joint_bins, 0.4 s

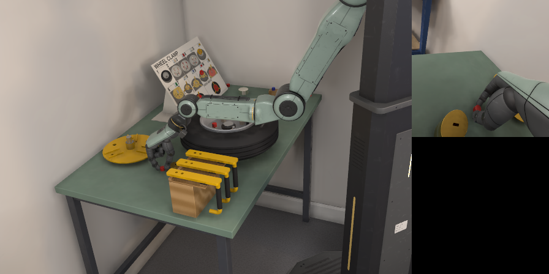R joints -50 21 71 6 -55 -9, 463 514 759, 0 0 -100, 54 84 0, 4, tips 19 39 148, 22 71 150, 8 53 77, -13 51 68. Torso joints 669. Base. Camera -956 907 1647, 82 -33 -47, -42 -91 -8

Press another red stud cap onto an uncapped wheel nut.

128 127 139 127 118 129 0 128 128 128 128 128 128 128 128 128 128 128 128 128 128 128 128
